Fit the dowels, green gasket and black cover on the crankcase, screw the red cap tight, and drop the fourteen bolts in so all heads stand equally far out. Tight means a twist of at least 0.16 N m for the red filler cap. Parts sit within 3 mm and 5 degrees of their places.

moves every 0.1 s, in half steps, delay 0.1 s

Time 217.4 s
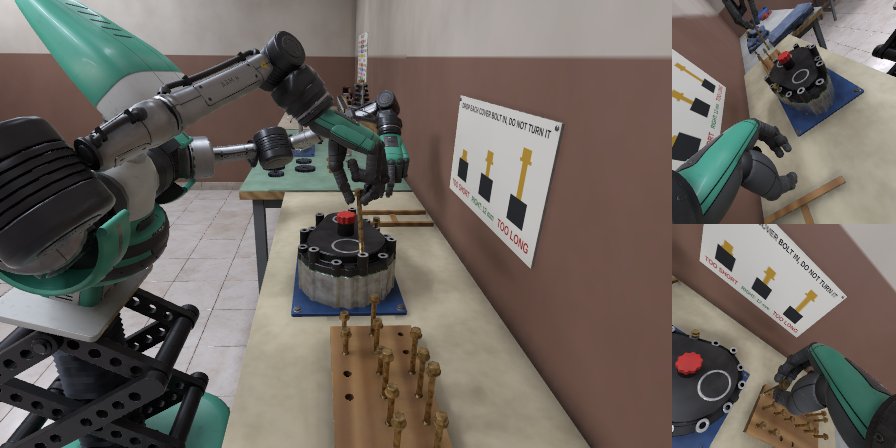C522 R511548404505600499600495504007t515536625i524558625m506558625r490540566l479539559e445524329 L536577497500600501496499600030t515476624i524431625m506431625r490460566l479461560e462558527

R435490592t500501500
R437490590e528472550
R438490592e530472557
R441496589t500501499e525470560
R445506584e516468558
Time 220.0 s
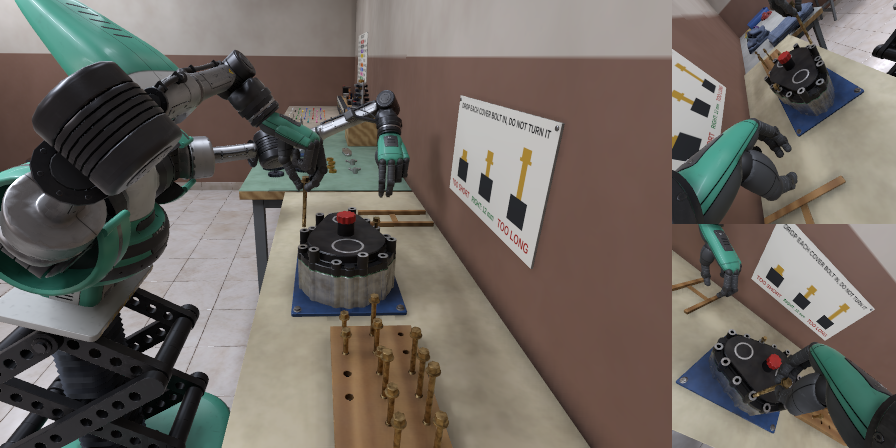C522 R490555432505600500600495505000t515540623i523555624m506556624r490542556l478541551e453516346 L536577497500600501496499600030t515476624i524431625m506431625r490460566l479461560e462558527

Ri499497499m500496498
Rt500503499i500498500m500497499
R500500500t499501500i499500500m500498500
R500504500t499499500i500501500m500499500r500499502l500500501
R502504501r500499503l501499503
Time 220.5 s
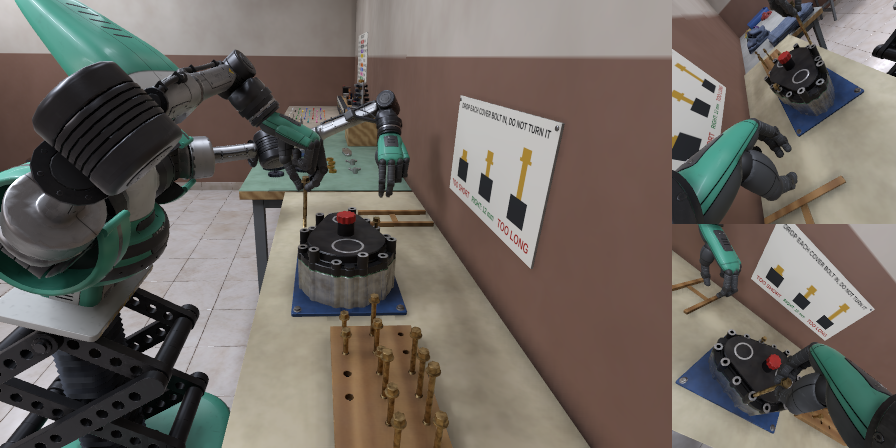C522 R490555432505600499600495504001t515539623i523555625m507556625r490543556l478541551e453516346 L536577497500600501496499600030t515476624i524431625m506431625r490460566l479461560e462558527

Rt500499500r500499504
R500500500r500499503l501499503
Rr500499503
Rt500502500i500499500
Rr500500501
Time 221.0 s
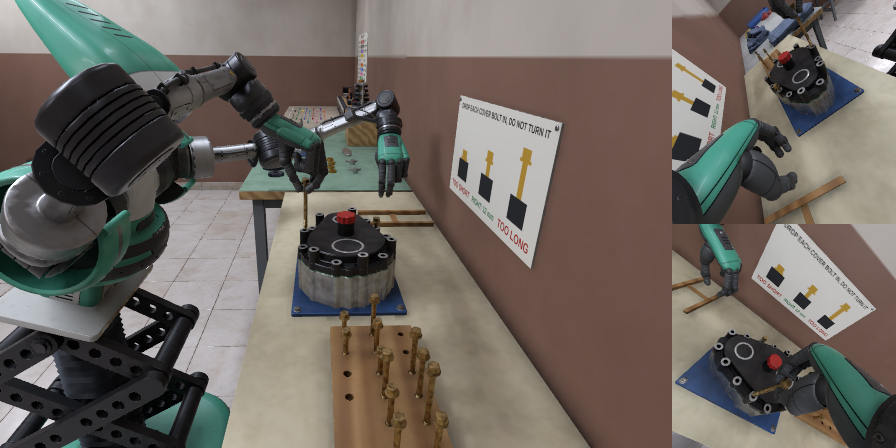C522 R490555432505600499600495505003t515538624i523556625m507556625r490541561l479540555e454517346 L536577497500600501496499600030t515476624i524431625m506431625r490460566l479461560e462558527

Rr500500499
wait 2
R498498499t500501500r500500501l500500501
R498500499
R498502499t501500500r500500502
R498506499l500500501
R498510499
